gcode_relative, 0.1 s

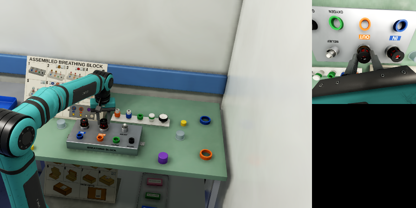R 510 -256 891, 0 0 -100, 0 100 0, 35. Base. Camera -713 -251 1845, 80 -17 -57, -16 -98 5

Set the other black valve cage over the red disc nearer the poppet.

G91 G1 X-0.1 Y0.3 Z-1.8 A0.0 B0.0 C0.0 S31.1
